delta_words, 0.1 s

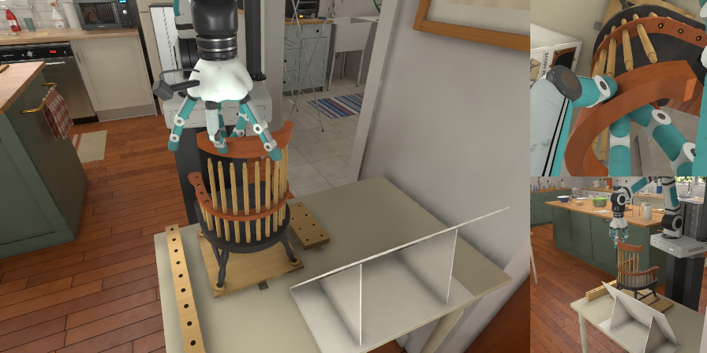R -73 253 469, 0 100 0, 21 0 98, 14, tips 0 -16 146, 90 -29 145, 8 12 145, -7 12 145, -100 -32 140. Base. Camera 662, 0 58 82, 100 0 0

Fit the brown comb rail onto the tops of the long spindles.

R left 1 down 2 tipnear 1 tipright 1 close 3t500527480i500500500m502477488r497478490l500500500 B500500500
